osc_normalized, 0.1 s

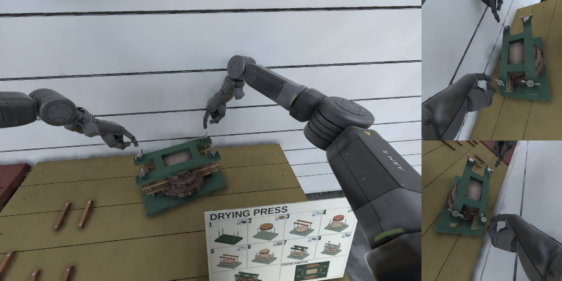R 579 -59 244, -2 -23 -97, 8 97 -23, 0, tips 32 78 94, 29 109 122, 6 40 64, -10 37 59, -22 37 55. L 441 300 244, -18 13 -98, -80 56 22, 0, tips 33 -78 94, 29 -110 121, 5 -40 64, -10 -37 59, -22 -37 55. Base. Camera 73 -1 684, 68 -3 -73, -4 -100 0

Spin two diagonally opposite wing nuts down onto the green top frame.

[0.001, 0.002, -0.002, 0.000, 0.000, 0.000, 1.00, 0.000, 0.000, 0.000, 0.000, 0.000, 0.000, 0.000, 0.000, 0.000, 0.000, 0.000, 0.000, 0.000, 0.000, 0.000, 0.000, 0.000, 0.000, 0.000, 0.000, 0.000, 1.00, 0.000, 0.000, 0.000, 0.000, 0.000, 0.000, 0.000, 0.000, 0.000, 0.000, 0.000, 0.000, 0.000, 0.000, 0.000, 0.000, 0.000, 0.000]
